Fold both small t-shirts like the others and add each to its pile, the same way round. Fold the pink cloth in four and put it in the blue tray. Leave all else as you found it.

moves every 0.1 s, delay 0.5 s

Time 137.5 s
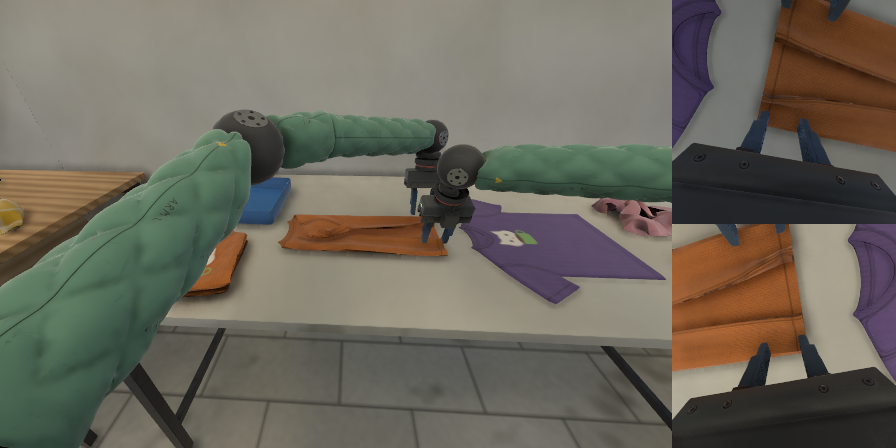C532 R561603388501598521600500497040e665533307 L562602422500598482400500503040e461532354

R501502499 L500502498
R501504498 L502504499
R501505498 L503505499
R502507498500501500500 L503507499
R503508498 L503509499500501500500
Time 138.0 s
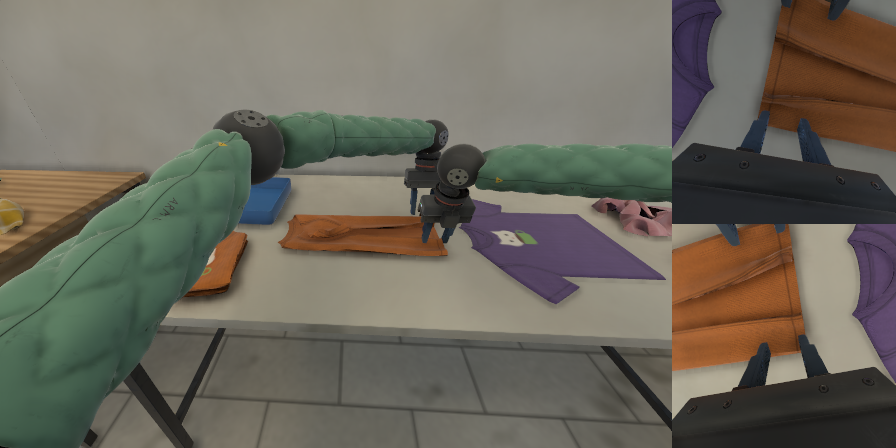C532 R561603388501598521600500497040e665533307 L562603422500598482400500503040e461532354

R503508498 L503509499
R502506499 L502506499
R501505499 L501504499
R500503498500501500500 L501503499
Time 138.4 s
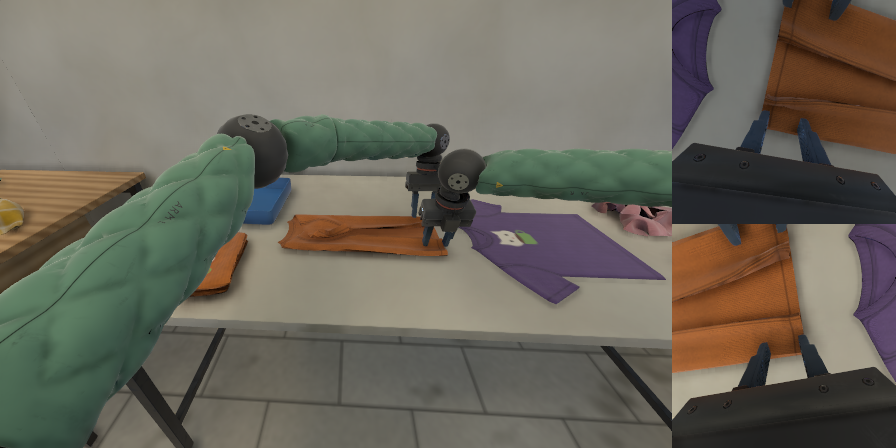C532 R562606388501598521600500497040e665534307 L563606422500598482400500503040e463535354

hold
hold
hold
hold
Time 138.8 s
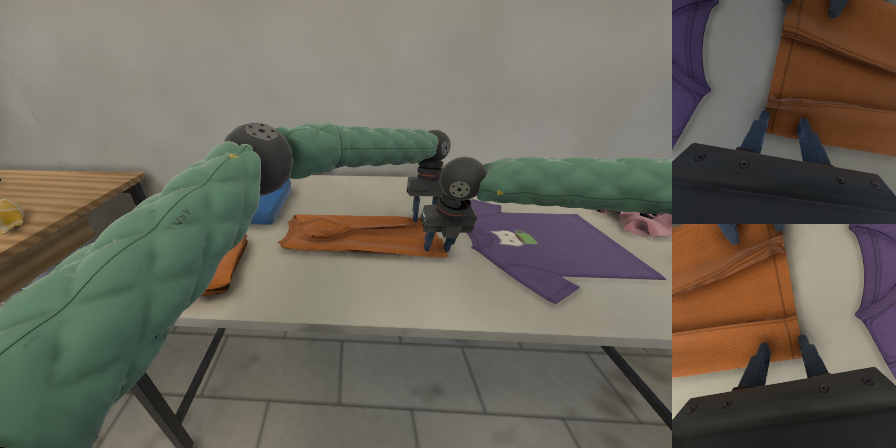C532 R564610388501598521600500497040e666536306 L565610422500598482400500504040e464537354

R499500499 L499500498
R499501499500500500493 L499500498501500500493
R498501499 L498500499
R497501499500500500490 L497500499500500500490
R495501499500500499494 L496500499500500500494
R495501500500500499490 L495500499500500500490e508507500
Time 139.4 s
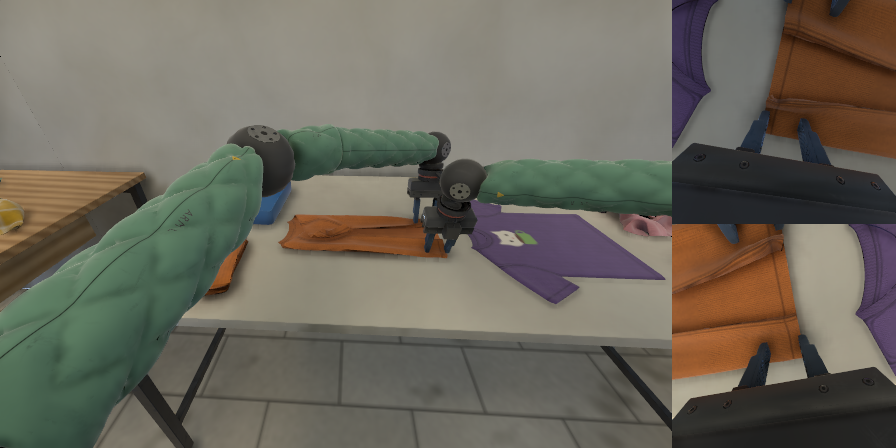C532 R564610388501598521600500496040e666536306 L565610422500598482400500504040e465538354

R495501500 L495500499e507506499
R496501499500500500496 L495500499500500500496e507508500
R496501499 L495500499e506509500
R496501499500500500493 L494500499500500500494e506509501
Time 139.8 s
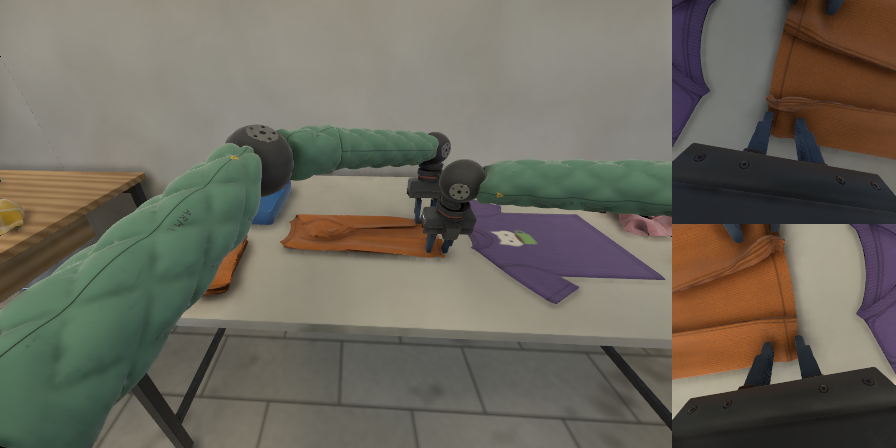C532 R563610388501598521600500496028e666536307 L565610422499599483400500504028e464538355

R495501499 L494500499e507508501
R495501499500500500496 L494500499500500500496
R495501499 L495500499
R495501499 L495500499
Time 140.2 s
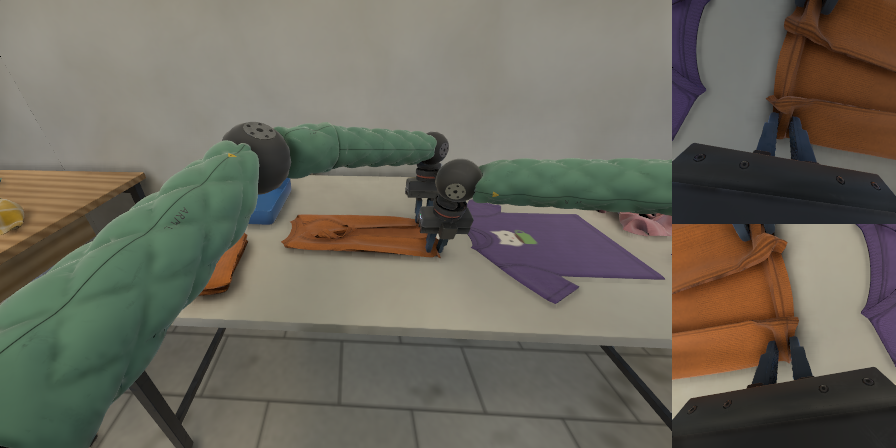C532 R562610388501598521600500496017e665536308 L563610422500599483400500504017e463537355

hold
hold
hold
hold
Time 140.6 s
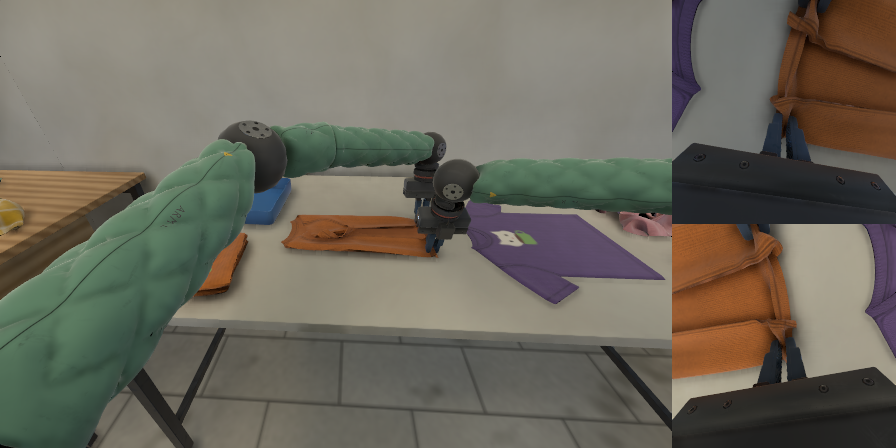C532 R560610388501598521600500496008e664536309 L562610422500599483400500504008e461536355

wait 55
R498496499 L498495499
R497490499500500499500 L497490499500500499500
R495483499500500497500e494491506 L495483499500500498500
R493477499500499496500e491488508 L493477498500500497500
R489471499500500496500e487485511 L489471498500500496500
R485468500500500496500 L485468499500500496500
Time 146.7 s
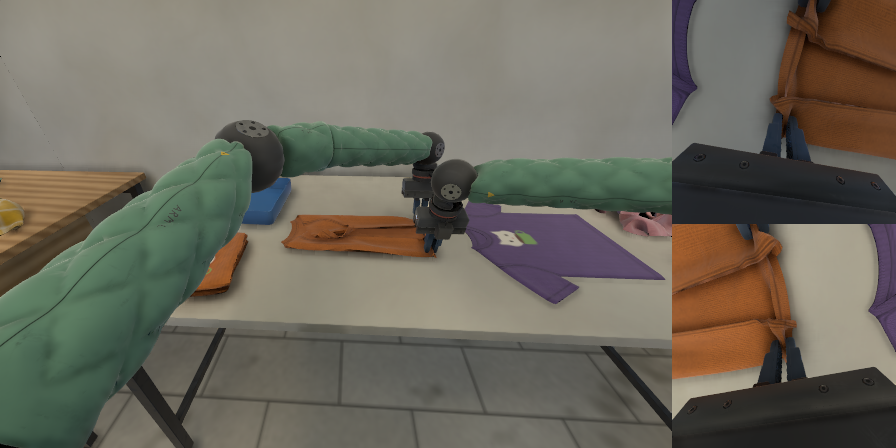C532 R560610388501598521600500495008e664536310 L561610422500599483400500504008e460536355

R481470500500500495500 L480470500500500496500e485494501
R478473500499500495500 L477473500499500496500e482494500
R475475501499500496500 L475474501499500496500e481495500
R472476501500500496500 L473476500500500496500e477496500
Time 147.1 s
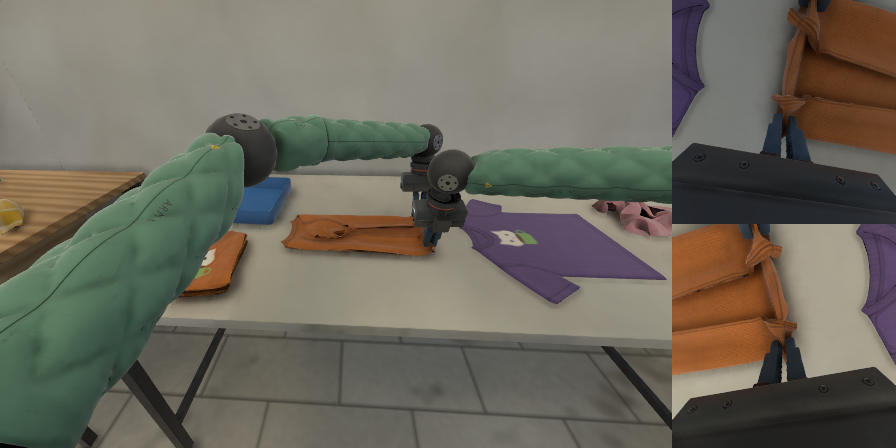C532 R558602388505598521600495496008e660529312 L559602422503598483400504504008e454531355

R470479500500500496500 L471479500500500496500e476499500
R470481500500500496500 L469481500500500497500e476501500
R469483500500500496500 L468483500500500497500e475503500
R468485500500500496500 L468485500499500497500e475504499
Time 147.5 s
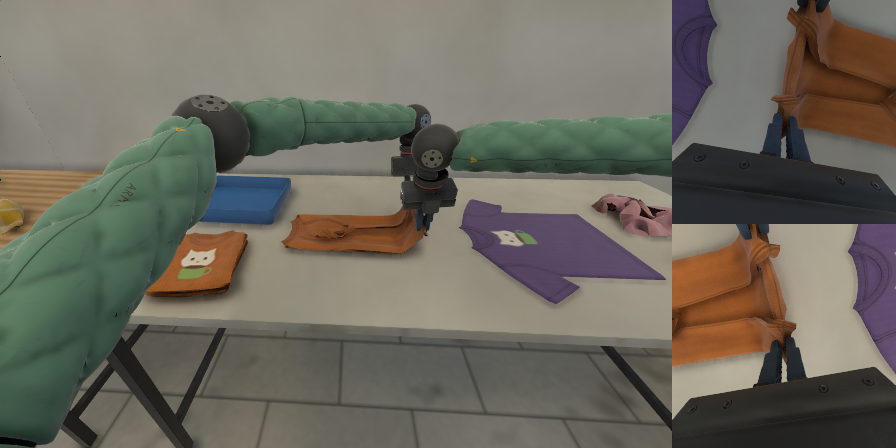C532 R551592388511597520599489496008e654523317 L552591422508598483401509504008e446526355

R467488500500500496500 L467488501499500497500e475504498
R466489501500500496500 L466489500500500496500e474504499
R466491501500500496500 L466491500500500496500e473507498
R465493500500500496500 L466493501500500497500e476508498
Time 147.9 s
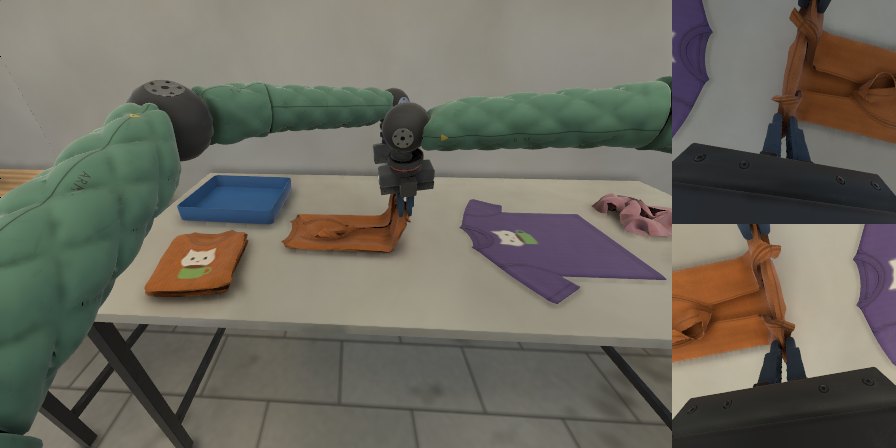C532 R537582389518596520598483496008e639513327 L538582423514597483401515505008e428521353

R465495500500500497500 L465495501500500497500e476509498
R465497500500500497500 L465496500499500497500e475510497
R465499501500500496500 L465499500499500497500e475511496
R465501501500500496500 L466501501500500497500
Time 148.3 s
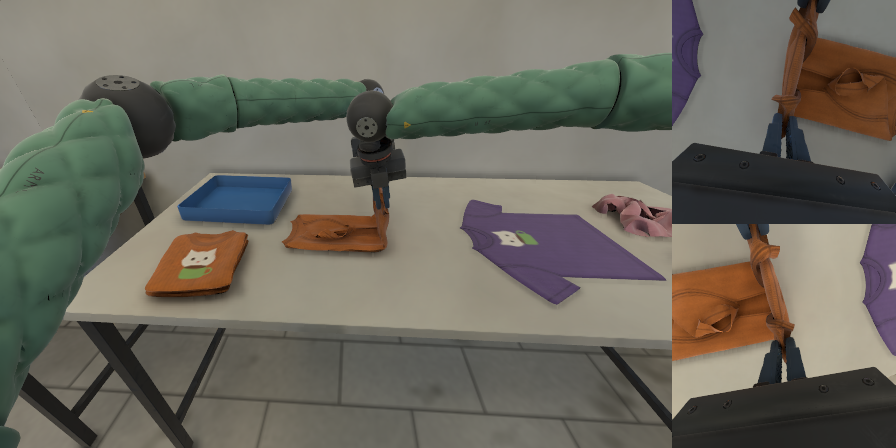C532 R525578389523595520597478496008e629508333 L526578423519597482402520504008e417520352

R466504500500499496500 L465504500500500497500
R467506500500499496500 L467506500500500497500e477515496
R468508501501500496500 L468508500500500497500e479514496
R468510501501500497500 L468509500500500496500e478518496
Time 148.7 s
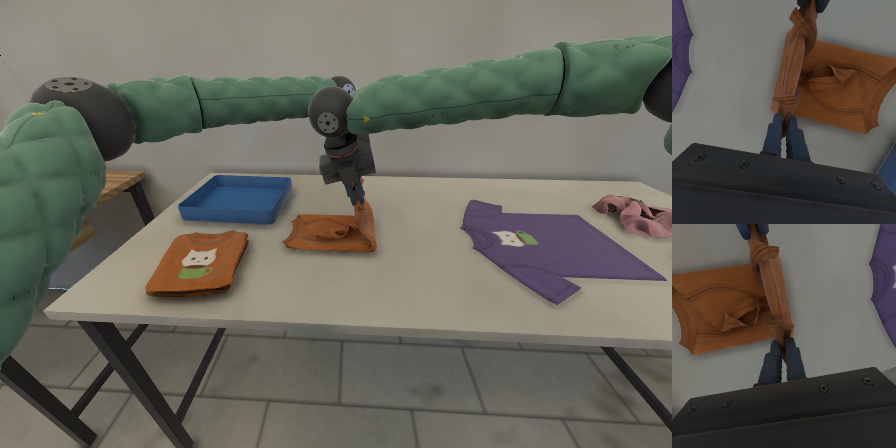C532 R508576390529594519596472496008e609504342 L509576424524595481403525504008e400522348

R470513500500500497500 L469513501500500496500e479521496
R472516500500500496500 L471516501500500496500e482521497
R474519501500500495500 L475519500499500496500e484522497
R476522500500500495500 L476521500500500496500e485521497
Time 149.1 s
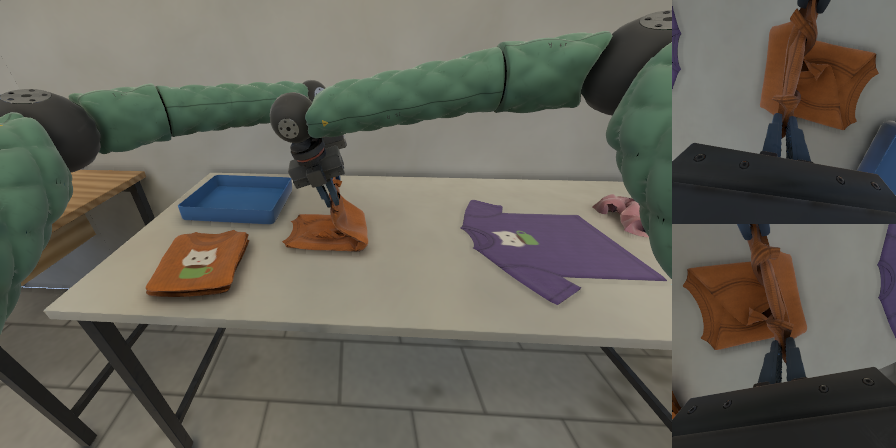C532 R493578391535592519594465496008e592503347 L495578425528594482405530504008e387525344

R481524500500500496500 L480524500500500496500
R484526500500500496500 L484527499500500496500
R490524500500500496500 L491524500500500497500
R494521499500500497500 L494521500500500497500e499518502
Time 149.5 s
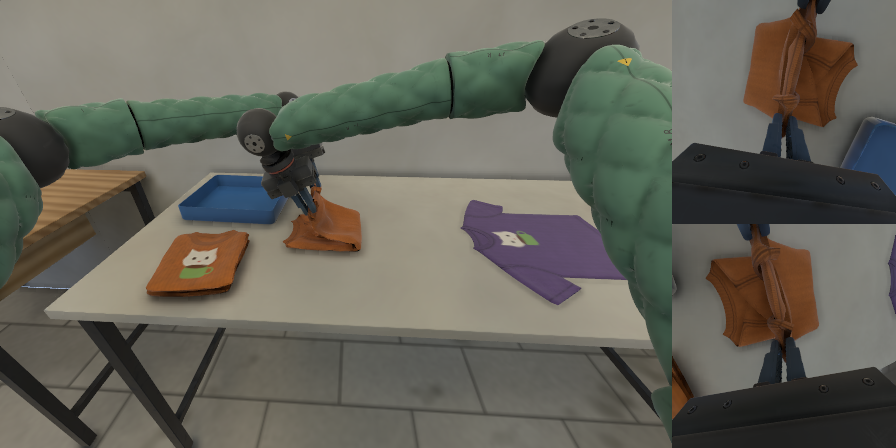C532 R482584391539590519592461496008e580505351 L483584425533592481406535504008e379530342

R498516499500500498500 L498515499500500498500e501513502
R500510498501500498500 L500510498
R501504499 L501505498500500499500
hold
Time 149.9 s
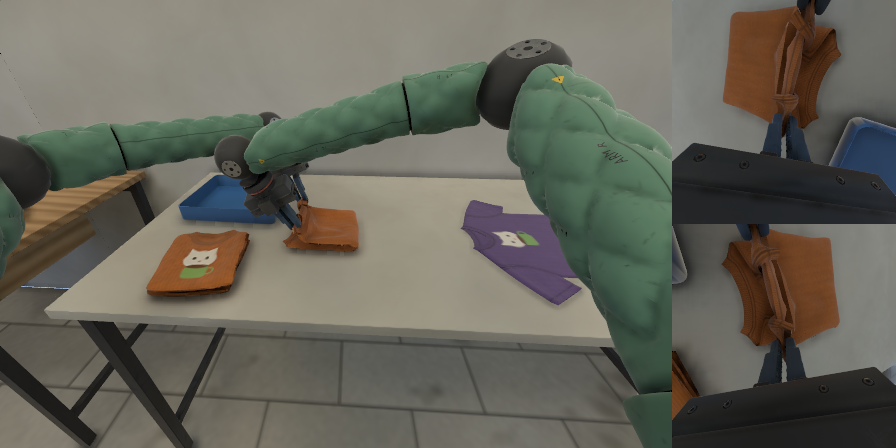C532 R472595392546587519589454496008e566511355 L474595426539590481409541504008e371539339

hold
L501498500
hold
hold
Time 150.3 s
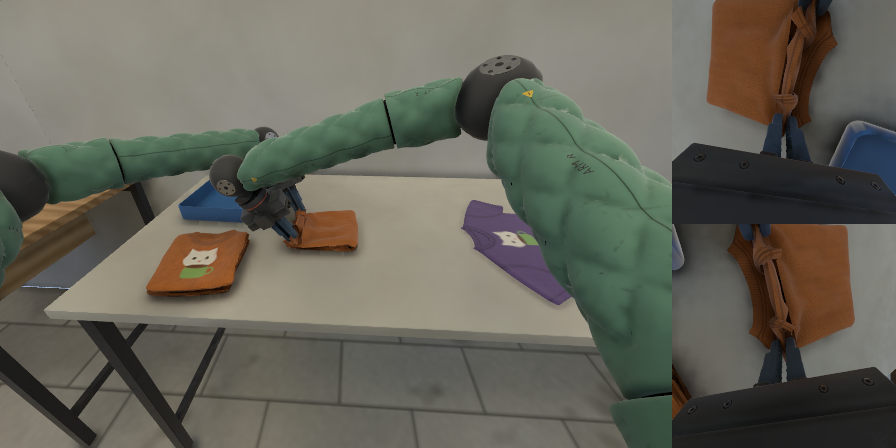C532 R471604391550585519586450496008e560515356 L472604425542589481410544504008e368544338

L502498499
R502498499 L503498499
hold
hold
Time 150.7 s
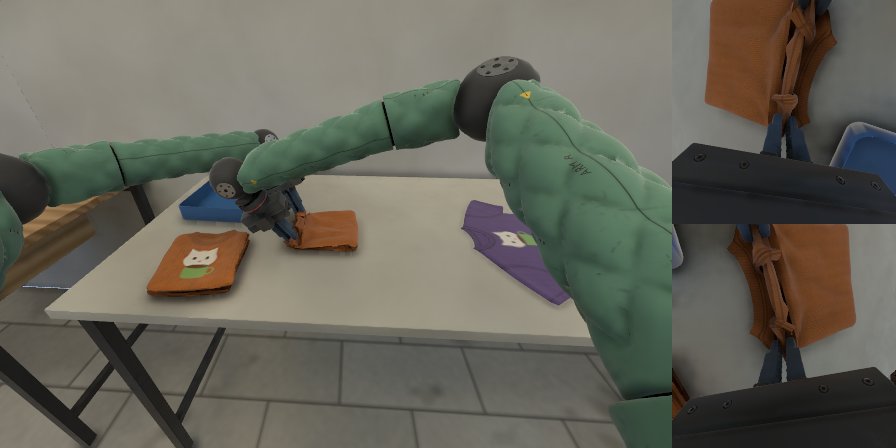C532 R471604392550585519587450496008e560515356 L472604426543588481410544504008e368544338

hold
R503498499499500500514 L503498499500500500514
R505496499499500500532 L505496499500500500532
R507495499500500500500 L507495499
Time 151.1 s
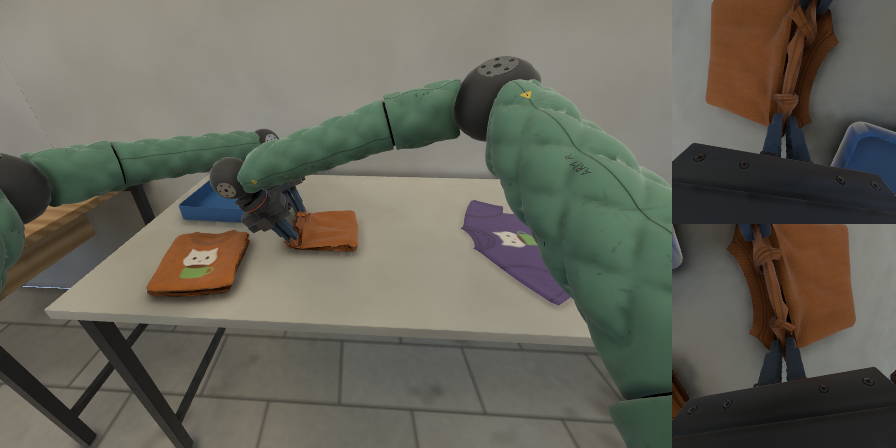C532 R471604392550585519587450496008e561515356 L472604426543588481410544504008e369544338

R507495499 L507495498
R505496499 L505497498
L502497499
R497496499 L497496500
R493493499 L493493500
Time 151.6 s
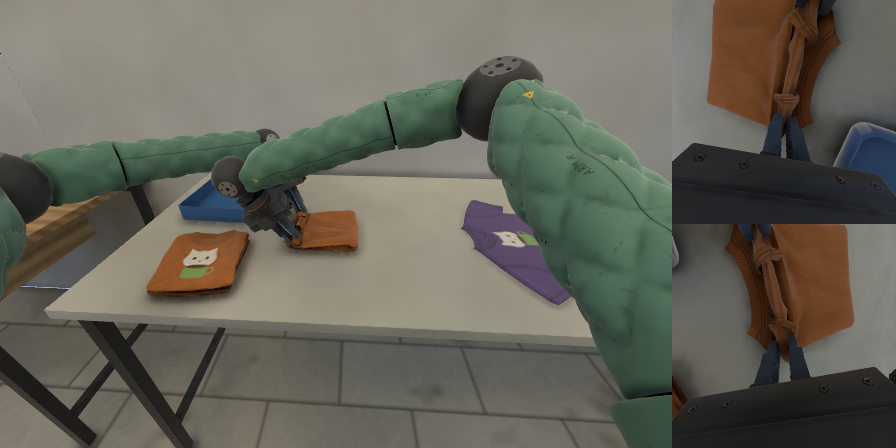C532 R472603392550585518587450496024e562514356 L473603426543588481410544504010e369544339

R490488499 L490488499
R489484499 L490483499500500501500e501497500
R494483499500500502500 L494483499500500502500e505493502
R501485499501500505503 L500485499500500504503
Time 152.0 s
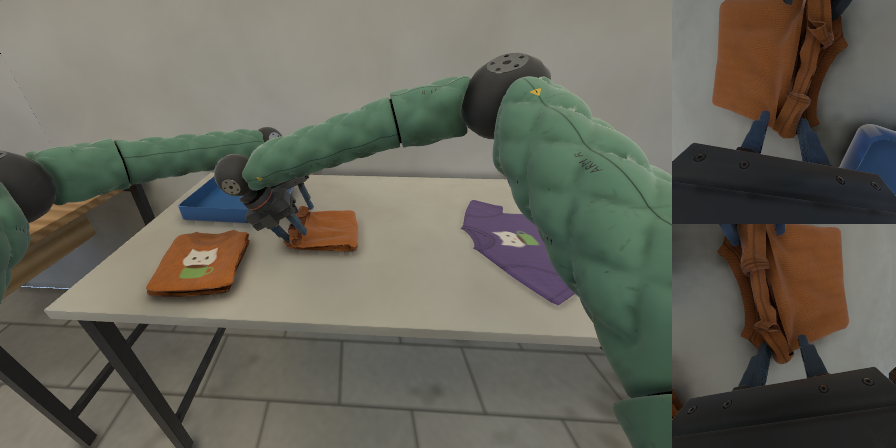C532 R473602392550585519586450496040e563514356 L475602426543588481410544504040e370544339

R507485499501500508503 L506486499500500507500
R511485499500500510503 L511484499501500508500
R517490499500500512500e534504499 L518489497501500510500
R524496499501500513500 L525496496501500512500
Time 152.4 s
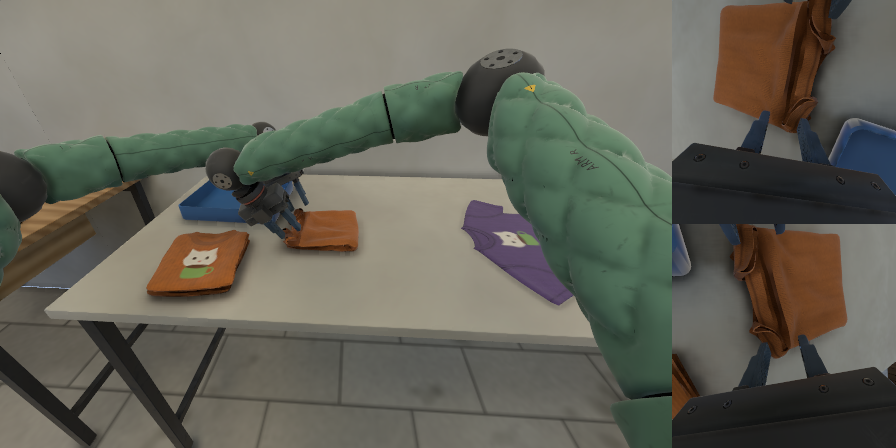C532 R469597392550585519587450496040e560511355 L471597426542589481410544504040e368540337

R531500499501500513500 L532500496501500512500e540488517
R535502499500500512500 L535501495500500510500e542490517
R536503499500500511500 L535501495500500510500e542494516
R535503499500500510500 L534503495501500509500e541497515
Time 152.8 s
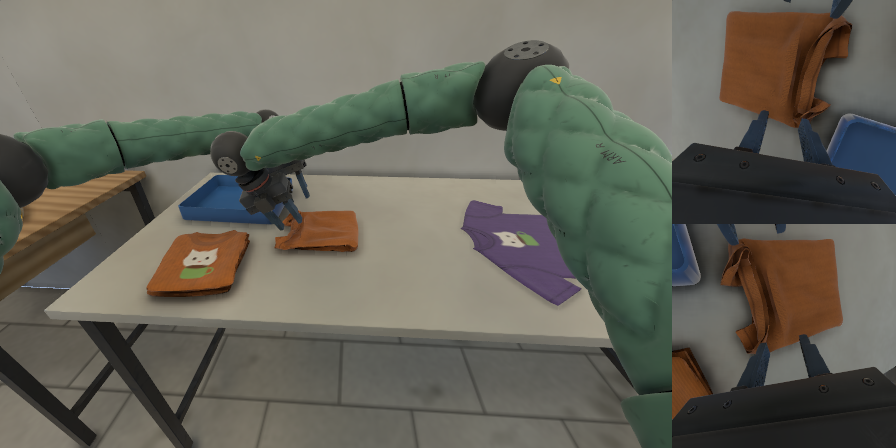C532 R472592392539590519592461496043e573510354 L473592426533592481406535504043e374534340

R535505498500500510500 L534504495501500509500e544498515
R533506498501500510500 L533505496501500509500e545500514
R529508498501500508500 L530508497500500507500e541505513
R523509498500500506500 L523509498500500505500e533510511
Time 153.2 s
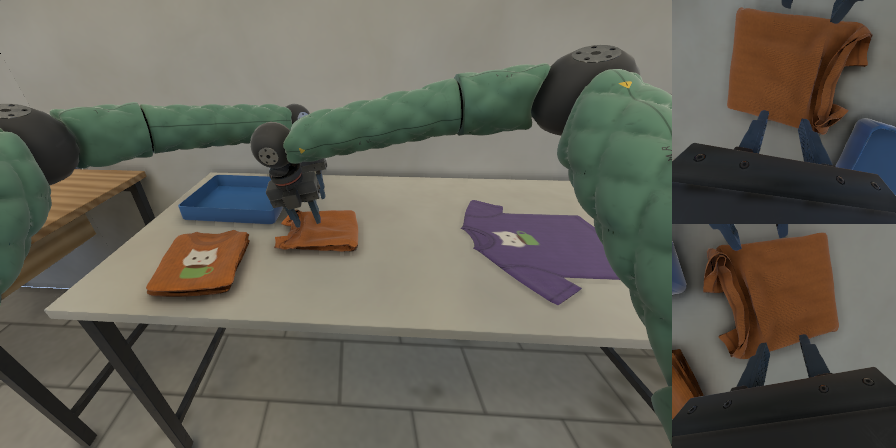C532 R485592392521596520598480496043e596513350 L487592424517597482402518504043e389527345

R515508499500500504500 L515508498500500503500e525509508
R510506498500500502500 L510506498501500502500
R504502498 L504502499
hold
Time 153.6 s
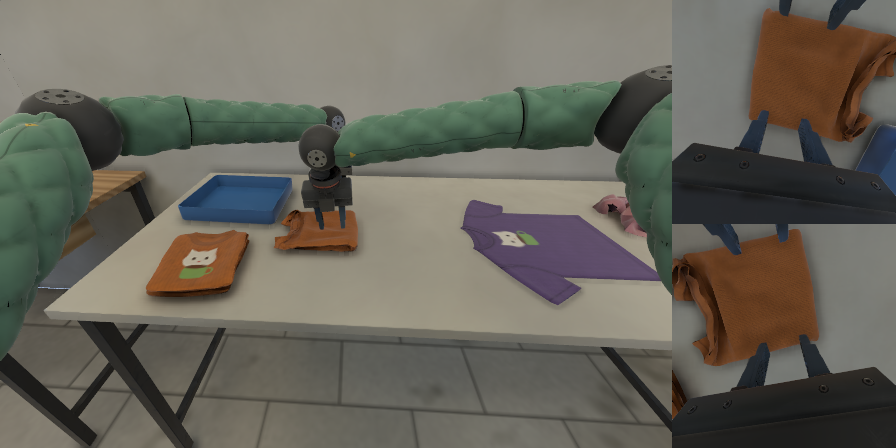C532 R500595392506598521600495496043e617520344 L501595423504598483400505504043e405524350

R499498499500500500500
hold
L500498499
hold
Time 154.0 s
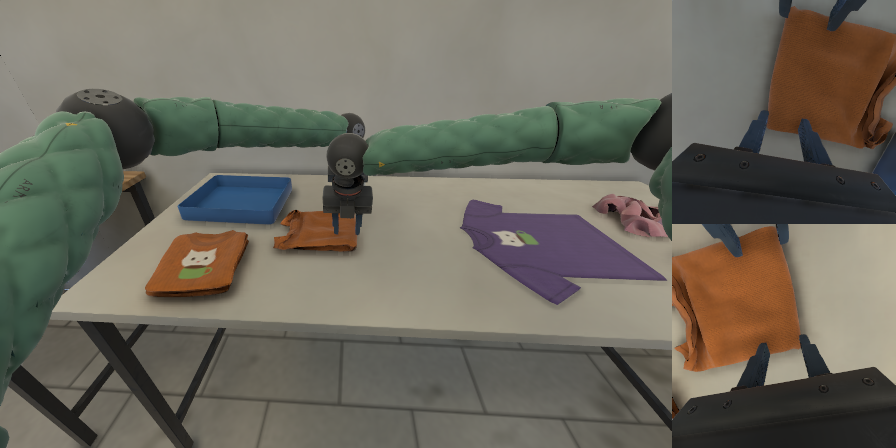C532 R506598391501598521600500496043e623523341 L507599422499598483400500504043e410525351

R498499499 L498498499
R497499499 L497498499
hold
hold
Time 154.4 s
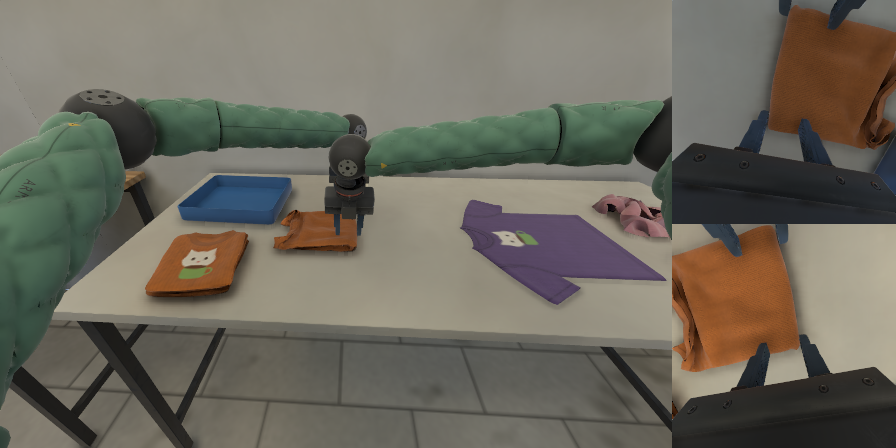C532 R506599391501598521600500496043e624523341 L508599423499599483400500504043e411525352

R499498499
hold
R499499499 L499499499
R499501499 L499501499
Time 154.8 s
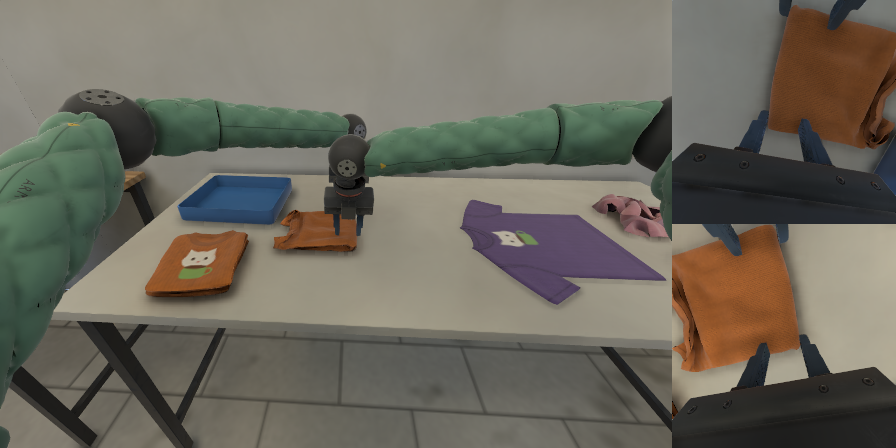C532 R506599391501598521600500496043e624523342 L507599423499599483400500504043e410525352

R500504500 L500504498
R500507500 L500507498
R501510500 L500510499
R501513501 L501512499
R501513501 L501513498e509513505
R501511500 L501512498e509510504
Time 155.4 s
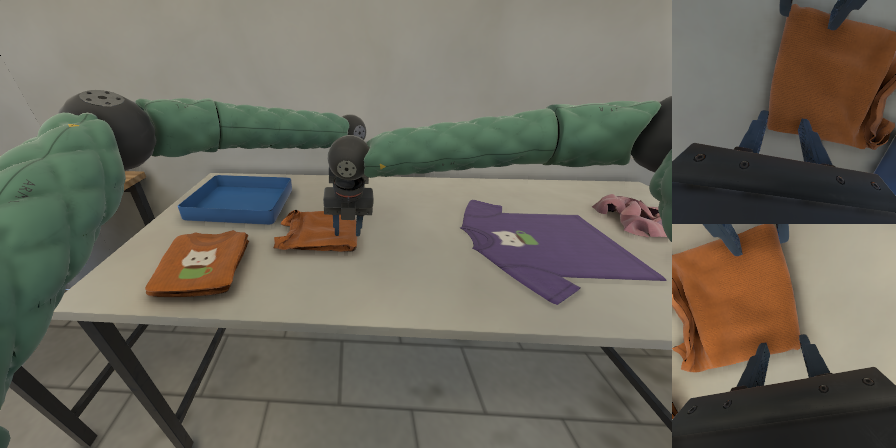C532 R506600391501598521600500496043e624523342 L507600423499599483400500504043e410525352

R501508500500500500497 L501508499e508511504
R500506500500500500509 L500505499500500500497
R500504500 L500503499
hold
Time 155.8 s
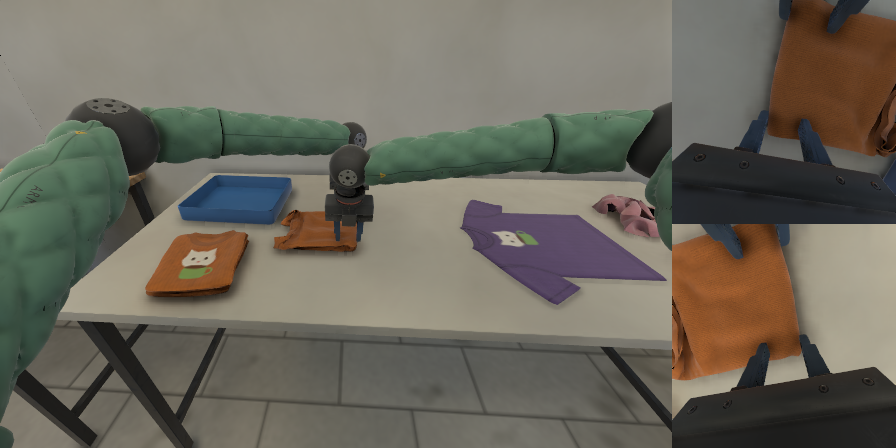C532 R506606392501598521600500496043e624527343 L508606422499599483400500504043e411528352

L499500499500500499509
hold
hold
hold
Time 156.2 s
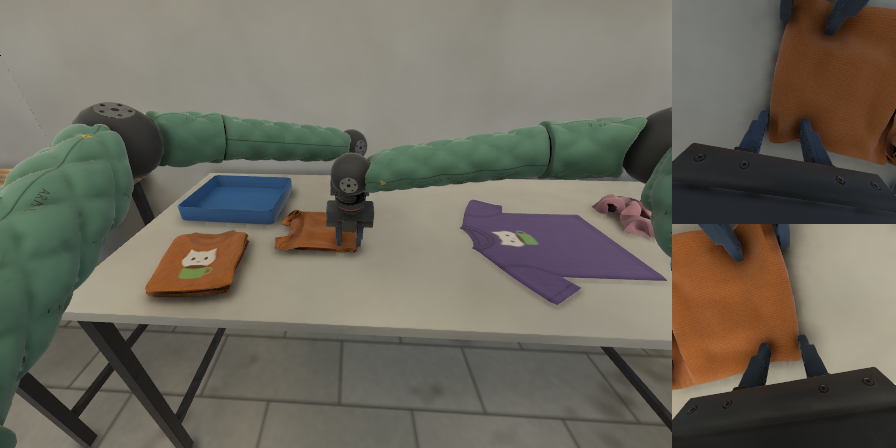C532 R507609392501598521600500496040e624528343 L508609422499599483400500504043e412529353

hold
hold
hold
hold
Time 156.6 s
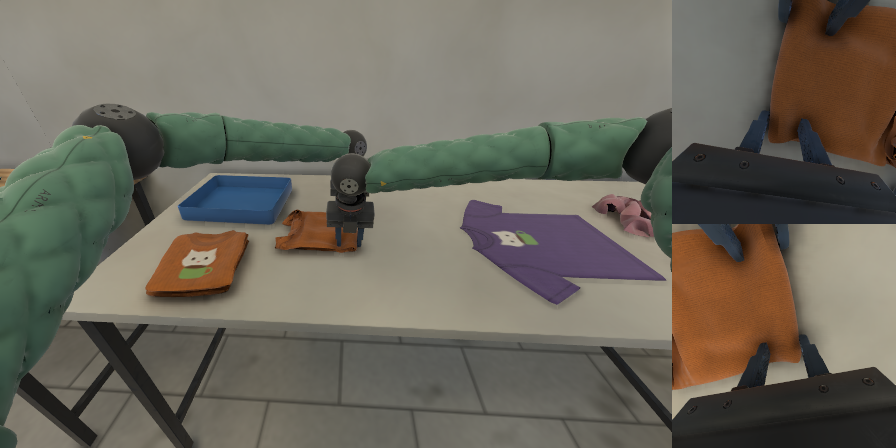C532 R507609393501598521600500496042e624529343 L508609423499599483400500504042e411530353

hold
R499500499
R499501499500500500493 L499501498500500500493
R498501499 L498501499
R497500499500500499493 L497500499500500500490
R497500499 L496500499500500500494
R496501499500500499494 L496500499500500499490
R496501499 L496500499
R496500499500500500493 L496500499500500500495
R496500499 L496500499
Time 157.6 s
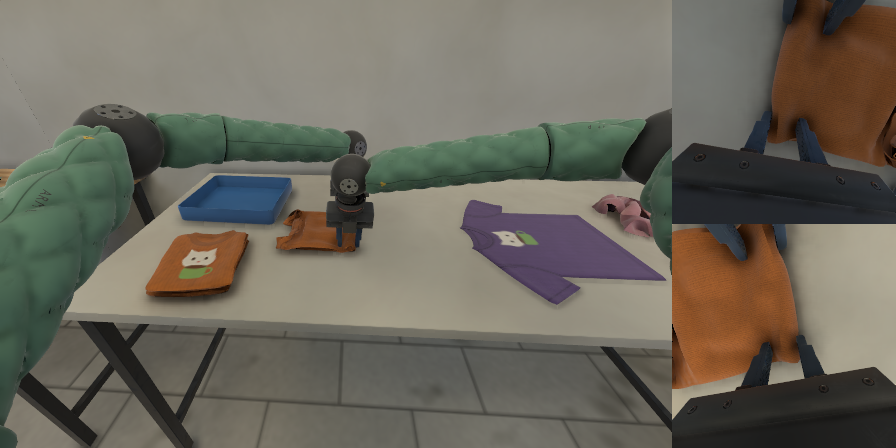C532 R506609393500598521600500496030e624529344 L508609423499598483400500504032e411530353

R496501499500500500494 L496501499500500500493
R495501499 L495501499
R495501499500500500495 L495500499500500499495
R495501499 L495500500
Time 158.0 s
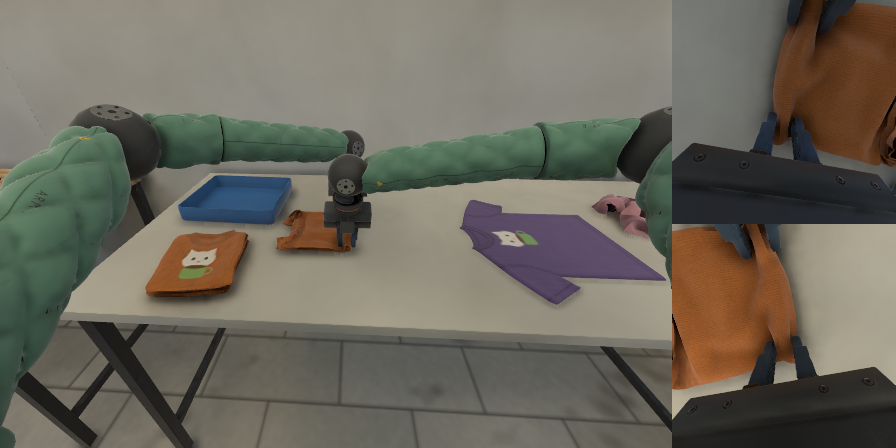C532 R505609393501598521600500496018e623529344 L507609423499598483400500504018e410530353

R496501499 L495501500
hold
hold
R499501499500500500495 L498500499500500501495
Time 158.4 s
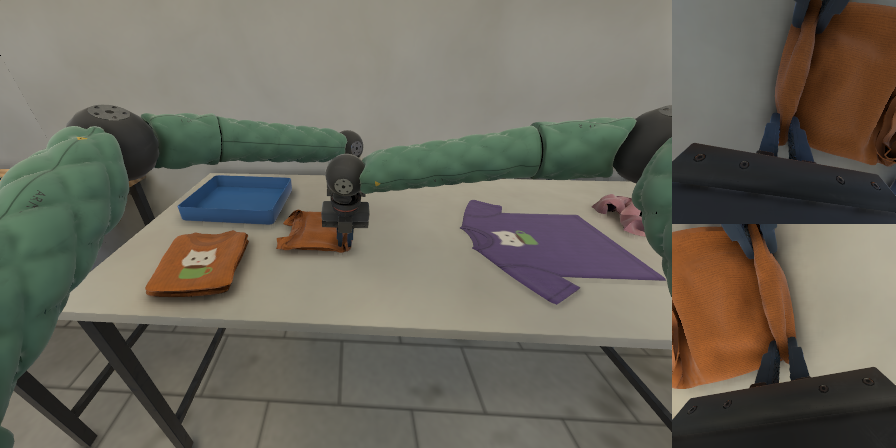C532 R504609393501598521600500496009e621529345 L505609422500598482400500504010e409530353

R498501499500500500495 L498500499500500501495
hold
hold
hold
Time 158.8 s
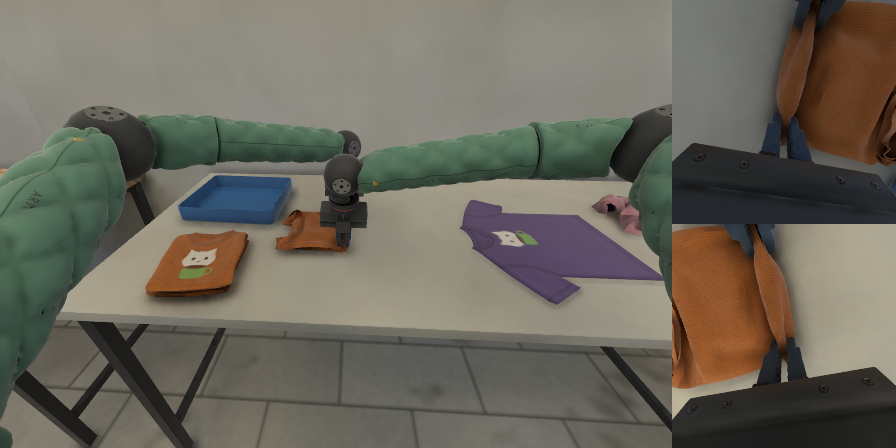C532 R503609393501598521600500496009e621529345 L505609423500598482400501504010e408531353

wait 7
R499496498e495499502 L498496499
R498491498 L497490499
R496484499 L496483499e502497499
R495478499 L495478499e502495499
R494471498 L494471499e501493498
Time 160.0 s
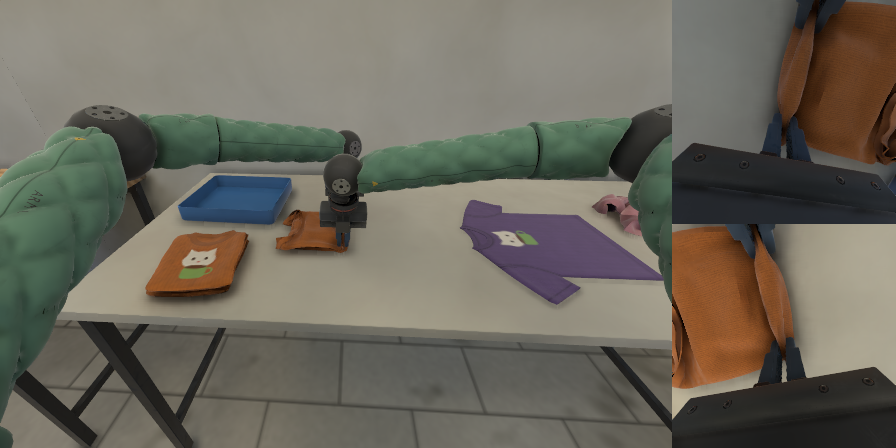C532 R503609393501598521600500496008e620529345 L504609423499598482400500505008e409530353

R493467498 L493468499e500492497
R491466499 L491466499e500491497
R490467500 L490468499e500493498
R490469500 L490468500e500494498
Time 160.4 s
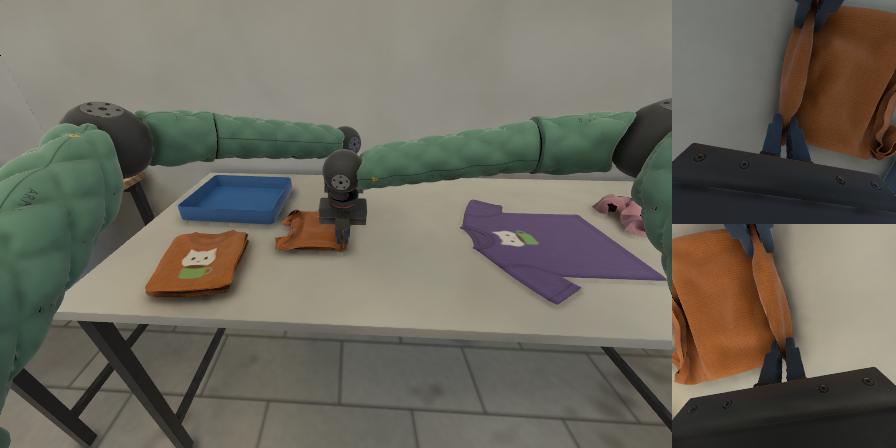C532 R502604393500598521600500496007e620525344 L503604422499598482400500504008e407527351

R489468500 L489468500e499493497
R488468499500499499500 L487468500500499500500e498494497
R487469499 L486468500e498494497
R485468500500499500500 L485469500500499500500e498494497
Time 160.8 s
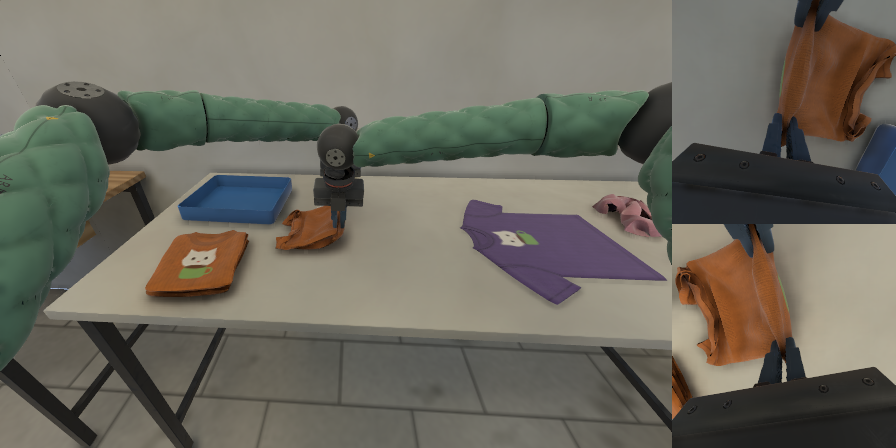C532 R500592393500598521600501496007e618520343 L501592422499598483400500504008e406521349

R485469500500499500500 L484469500e498494497
R484471500500499500500 L483470499500498500500e496494496
R483471499500498500500 L482471499e496494496
R484472499500497500500 L481472499500498500500e495495496
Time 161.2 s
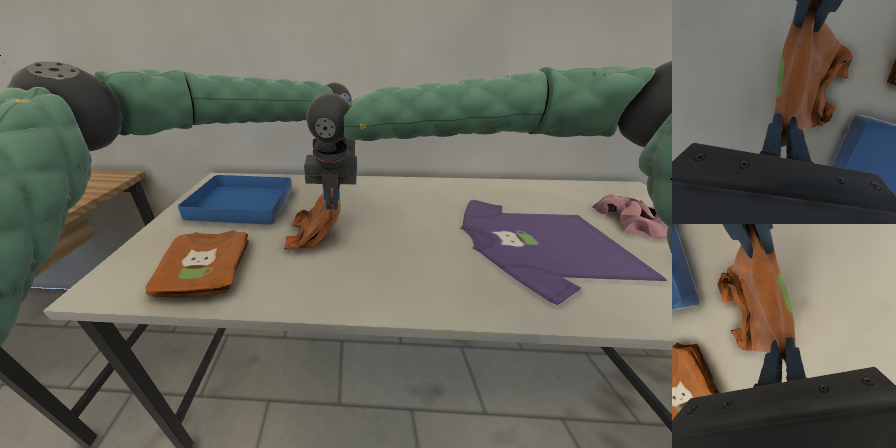C532 R494577393501598521600500497007e613511343 L496577423499598483400500504008e402514346

R484472497500496500500 L480472498500496500500e494496496
R486473496501494500500 L479473496500494500500e492496495
R487474495501492500500 L479474495500492500500e491495494
R488475495500490500500 L478475494500489500500e489495493
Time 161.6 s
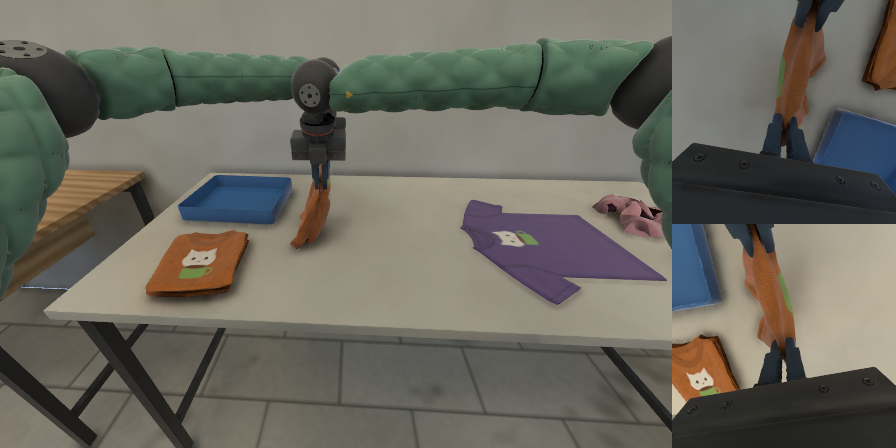C532 R489566393500598521600500498007e608507343 L490566423500598483400500502008e399510343

R490477495500488500500 L477477493500487500500e488495493
R491479495500486500500 L476478493500486500500e487496492
R490480496500486500500 L476480493500486500500e487497492
R490483497500486500500 L477483492500486500500e487498492
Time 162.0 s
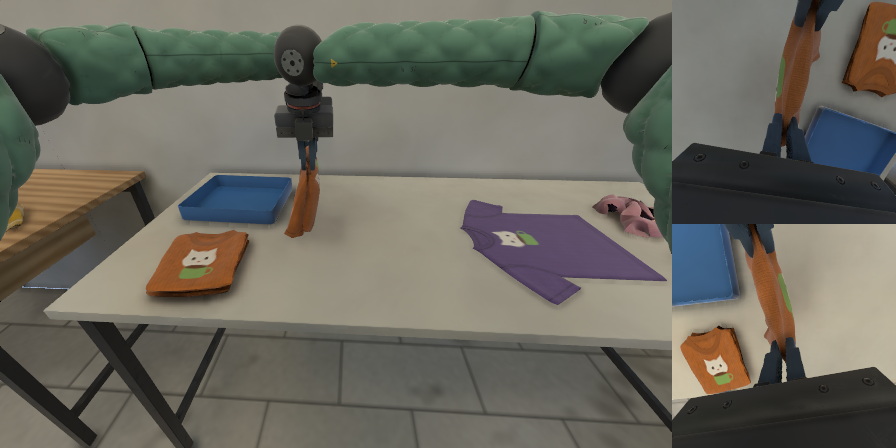C532 R482553392499598521600500506007e602501343 L480553422501598483400500495008e392504338

R490485497500485500500 L477485492500486500500e487498492
R490488498500486500500 L476488493500486501500e487500493
R490490500500486500500 L476490494500486501500e487501493
R489493501500486500500 L475493495499486500500e486502492
